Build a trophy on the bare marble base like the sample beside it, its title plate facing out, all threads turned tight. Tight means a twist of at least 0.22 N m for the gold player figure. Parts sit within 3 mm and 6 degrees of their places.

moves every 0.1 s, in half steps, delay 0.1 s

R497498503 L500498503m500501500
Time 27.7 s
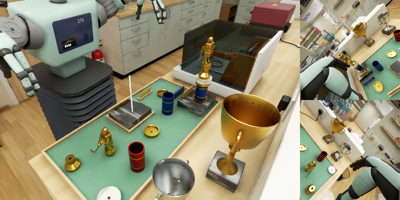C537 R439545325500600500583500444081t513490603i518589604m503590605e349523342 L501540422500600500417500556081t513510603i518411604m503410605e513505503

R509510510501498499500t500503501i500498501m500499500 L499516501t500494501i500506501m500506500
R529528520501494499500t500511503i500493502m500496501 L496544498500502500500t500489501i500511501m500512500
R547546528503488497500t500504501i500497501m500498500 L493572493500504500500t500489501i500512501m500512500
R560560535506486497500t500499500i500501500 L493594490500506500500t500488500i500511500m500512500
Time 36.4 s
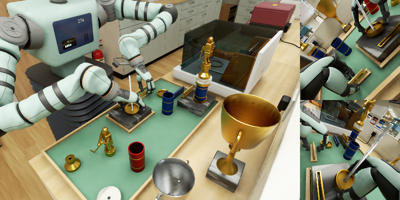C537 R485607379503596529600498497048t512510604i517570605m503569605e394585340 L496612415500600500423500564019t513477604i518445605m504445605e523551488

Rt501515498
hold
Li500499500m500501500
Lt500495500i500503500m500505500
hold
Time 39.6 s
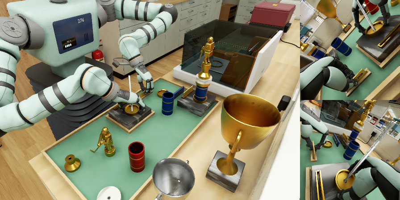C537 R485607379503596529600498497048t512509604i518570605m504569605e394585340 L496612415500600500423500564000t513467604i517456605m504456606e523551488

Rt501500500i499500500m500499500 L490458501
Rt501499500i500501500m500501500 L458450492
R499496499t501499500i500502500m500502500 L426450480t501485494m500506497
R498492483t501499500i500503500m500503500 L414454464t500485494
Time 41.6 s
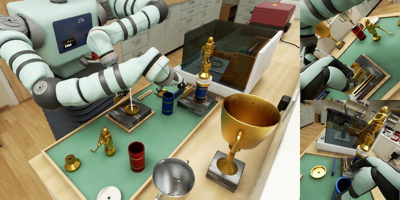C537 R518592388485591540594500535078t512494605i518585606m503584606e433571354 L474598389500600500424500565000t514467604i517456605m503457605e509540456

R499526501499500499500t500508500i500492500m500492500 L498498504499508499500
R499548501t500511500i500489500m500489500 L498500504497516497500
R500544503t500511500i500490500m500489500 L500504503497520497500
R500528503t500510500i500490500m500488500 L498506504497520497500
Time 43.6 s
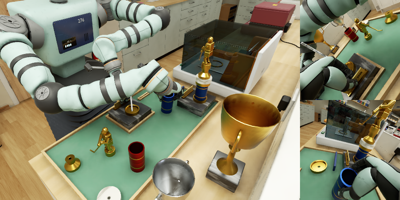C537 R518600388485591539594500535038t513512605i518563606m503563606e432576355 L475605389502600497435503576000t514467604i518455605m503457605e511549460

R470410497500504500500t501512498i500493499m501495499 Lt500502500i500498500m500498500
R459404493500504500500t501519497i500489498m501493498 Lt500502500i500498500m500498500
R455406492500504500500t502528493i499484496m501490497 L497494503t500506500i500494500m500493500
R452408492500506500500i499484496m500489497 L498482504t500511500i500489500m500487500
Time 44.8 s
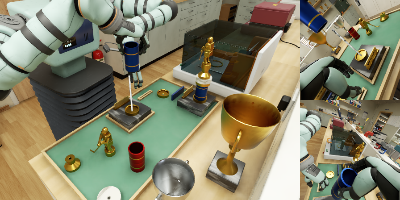C537 R487553380491591540597499524037t513513604i518563605m503563606e412551335 L488597409501600498453502588033t513484605i518438605m503438605e522546485

R490502498501500501500t501517497i500491498m500493498 L575536545501524501500
Rt501519497i499489498m500492498 L582536534501524501500
R500498503 L584534522501522499500
Rt501520496 L573526507501520499500
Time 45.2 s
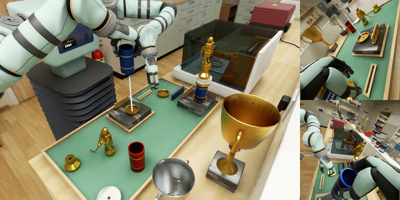C537 R485554380490591541597500524037t513513605i518562605m503562606e408552334 L505606417500600499470501595033t513484605i518438605m503438605e524551508

L558514496501516499500
Rt501519497 L531504496
Rt501518497
hold
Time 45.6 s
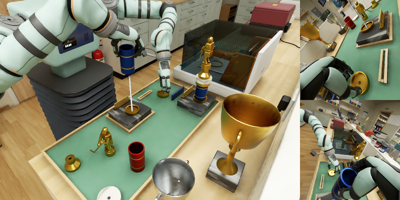C537 R485554380490591541597500524037t513513605i518563606m503562606e408552334 L516609417500600500478500598033t513484605i518438605m503438605e524552512

hold
Rt501517497i499490498 L497498500
hold
R499498501496500498500 L497504500t500505500i500495500m500495500
R500500503489500497500 L497514500t500511500i500489500m500489500
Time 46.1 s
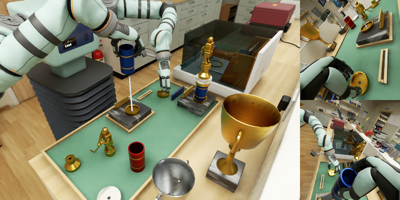C537 R485554380490591541597500524037t513513605i518563605m503562606e408552334 L516609417500600500478500598033t513484605i518438605m503438605e524552512

R500516503486500496500 L497522500t500516500i500484500m500484500
R500544503489500497500 L499526501t500516500i500484500m500485500
R500566503 L499520501i500490500
R499576501e491560505
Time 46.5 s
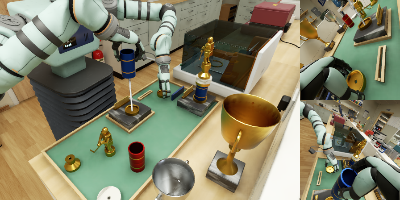C537 R485559380492594533597499524037t513513605i517563605m503562606e407554334 L516614417500600500478500598063t512498605i518423605m503423606e524555511

R497578500499500499500e488562508
R499578501e487560509 L499498501501500501500m501497500
R499578501e487556512
R499580501e485556513 Lm501497500
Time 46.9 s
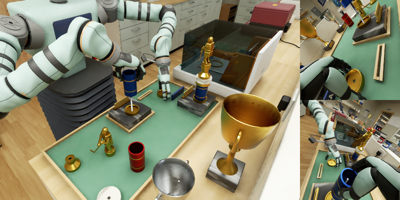C537 R486577380493594532597499525037t513513605i517563605m503562606e404567335 L516615417500600500478500598072t512504605i518418605m503420605e524556511

R499566501e488546513 L497500500m501497500
R497544500
R499526501 Lm500497500
R499516501
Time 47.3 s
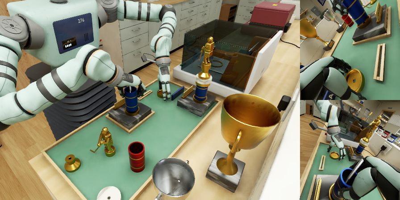C537 R486592380493594532597499525037t513513605i517563605m503562606e401577338 L516615417500600500478500598073t512504605i518418605m504419605e524556511

R499506501
R499500501
hold
Lm501497500
hold
Lt500495500i500505500m500505500
Rt499517497 Lt500489500i500511500m500511500
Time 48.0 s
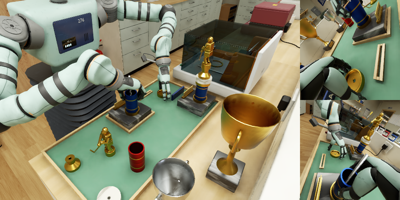C537 R486594380493594532597499525037t513513605i517563605m503562606e401578338 L516615417500600500478500598073t512503605i518418605m504418605e524556511

Lt500489500i500511500m500512500
Lt500493500i500505500m500509501
Lt500491500i500506500m500504500
Lt501476496i500516498m500509499
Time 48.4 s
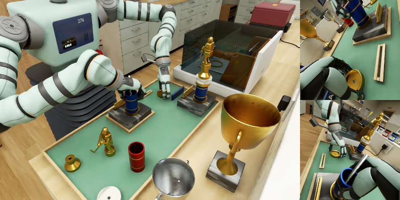C537 R486594380493594532597499525037t513513605i517563605m503562606e401578338 L516615416500600500478500598053t513493605i518428605m503426605e524556511

L499500501500500500500t503463490i499526495m500515497
Lt504461488i499528494m500515498
Lt504464489m501514498
L499498501t503470492i499522496m501511498
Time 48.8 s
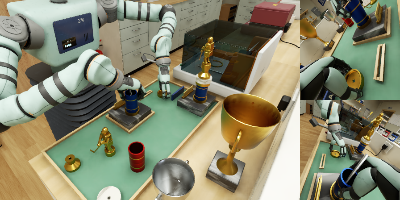C537 R486594380493594532597499525037t512513605i517563605m503562606e401578338 L516615416500600500478500598046t512489605i518430605m503430605e524556511

Lt502478496i499517498m501508499
Lt501485497i499513498m501506499
Lt501489498i499510499m501504499
Rt500509499i500495499m501496499 L499490501t500493499i500507500m501503500
Rt501500500i500499500m500499500 L499474501500498503500t500494500i500505500m501502500
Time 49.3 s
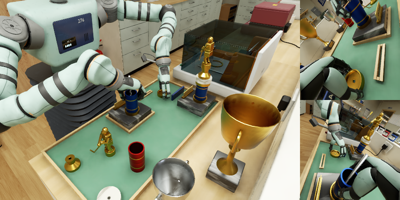C537 R486594380493594532597499525037t512513605i517563605m503562606e401578338 L516615417500600500478500598048t513491604i518431605m503430605e524556511

Rt500499500i500501500m500501500 L499462499492494509500t500495500m500501500
Rt500499500i500502500m500502500 L496460496486486518500t501491500i499507500m500502500
Rt499499500i500503500m500503500 L493464493483482523500t501485499i499509499m500504500
Rt499498500i500503500m500503500 L493466490481480527500t502479497i499513498m501506499
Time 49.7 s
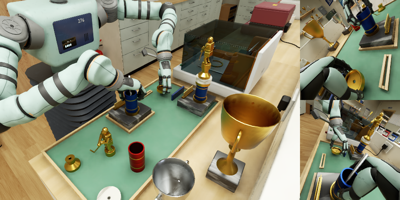C537 R486595380493594532597499525041t513510605i518564606m503564606e401578338 L515608415491599493471504596049t512492605i518431606m503430605e524553513

R500488497t500493500i500508500m500509500 L491468487481480527500t502478497i499515498
R500470492t500488500i500513500m500514500 L489470485481482527500t501480497i499514498
R499456487501502499500t500485500i500517500m500517500 L488470487481482527500t501483497i499512498
R499448484507504496500t500485498i500516499m500517499 L488468487484482527500t501484498i499511499m500504499
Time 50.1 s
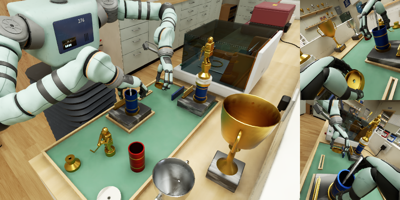C537 R486591379493594532597499524060t512502605i518575606m503575606e401577337 L513601412472593477456509589047t513491605i518431605m503431605e523554516

R499448484516506491500t500491498 L488468484484482527500t501486498i499510499
R498452489522510486500 L487470482484484530500t501487499i499509500
R496456493527512482500t500499500 L487470482484484530500m501503500
R495456494528512483500e477528507 L487468482484484530500t501488499
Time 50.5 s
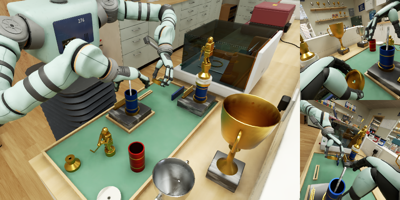C537 R486580376503589545598488518081t512491603i518588605m503589605e398574336 L510594408456581462442508581048t513491604i518431606m503431605e522556518

R495454494528512483500 L484470482485486532500t501485499i500510499m501504500
R495456494528512483500 L485470481485486532500t501483498i499512498m500505499
R493456495529512482500 L487470482485486532500
R495456497528514480500 L485468481485488532500
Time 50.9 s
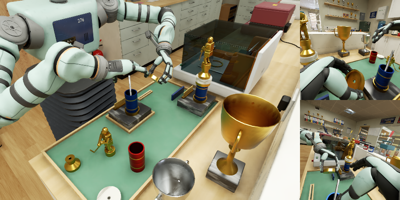C537 R486570375519576562596473504081t512490603i518588605m503589605e393579337 L507587403444564448432501574048t513491605i518431606m503430605e522560517

R495456497527514482500 L483468481487490533500t501485498i499510499
R495458497528512483500 L484468482490490533500t501486498
R495458497528512483500 L484468479488490535500i500509499m501504499
R496458496527512482500 L484468479488492535500t501487499m501503500
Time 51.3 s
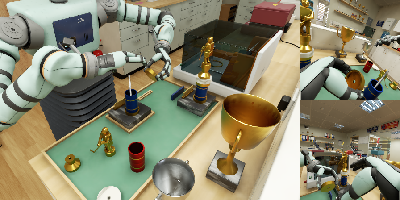C537 R486560374535558573591461487081t512490604i518588605m503589605e389585339 L503580398435543438428489568048t513491604i517431605m503431605e522564515

R496456496528512480500e500536521 L484468479488494535500
R495456494529512482500e504536523 L484468479488494535500
R495460494526510484500 L484466479488494535500
R495466497522510486500 L483466481490496533500
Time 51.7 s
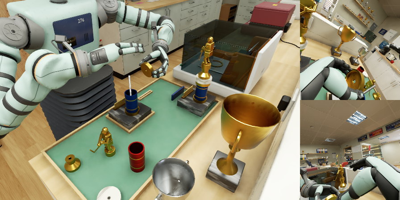C537 R485550372549536579583453470081t512490604i518588605m503589605e388592343 L500573392429518432429475566048t513491604i518431605m503430605e521569512

R497476500515508489500 L483468481490496533500
L481468479488498535500
R499496501501500499500 L481468479489500536500
R499498501 L483468478491500535500
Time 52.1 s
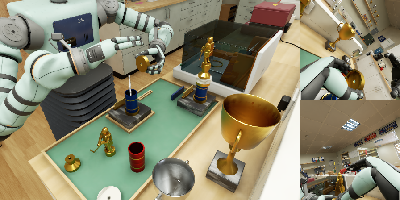C537 R485546372554526580579451462081t512490604i518588605m503589605e388595346 L496565387429494430437462568048t513491604i518431605m503430605e519575507

L484468479491500535500
L483466481491500535500
L483466481490502533500
L483468481490502533500
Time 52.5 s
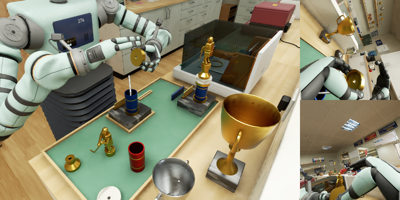C537 R485546372554526580579452462081t512490604i518588605m503589605e388595346 L493557382433470432449451571048t513491604i518431605m503430605e517580500

L484470482491502532500
L485472484491504529500
L488478489495502521500
L492488497498500510500
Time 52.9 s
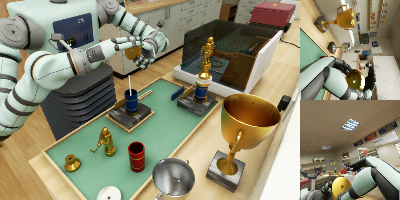C537 R485546372554526580579451462081t512490604i518588605m503589605e388595346 L491551378441451436463446575048t513491604i518431605m503430605e513586493

hold
hold
L500498503
hold
R504502510t500505501i500495501m500494500
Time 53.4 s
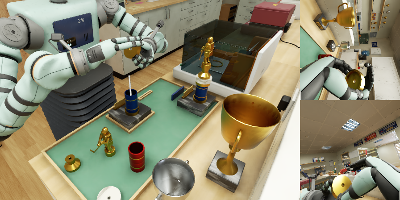C537 R485546372554526580579451462081t512490604i518588605m503589605e388595346 L490551378442450436464445575048t513491604i518431605m503430605e512587492

R514514525t500510501i500489501m500488500
R516516526501500501500t500512500i500488500m500487500
R510510518t500512500i500490499m500487500
R504502507t500511500i500490500m500489501
